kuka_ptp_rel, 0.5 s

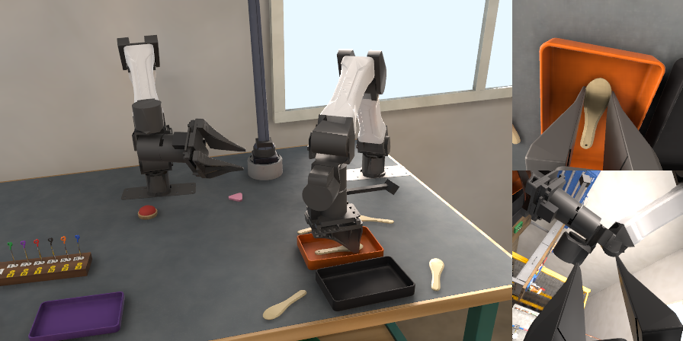R joints 8 -7 143 -44 25 43, 351 -88 1021, 28 96 -1, -69 21 70, 38. L joints 30 38 79 65 92 -57, 424 138 836, -1 5 -100, 100 5 -1, 26. Camera 1249 -126 1405, -91 7 -42, 10 99 -4

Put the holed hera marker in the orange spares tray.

L: PTP_REL {A1 0.07, A2 -0.09, A3 0.24, A4 -0.16, A5 0.37, A6 0.01}
L: GRIP(40.9)
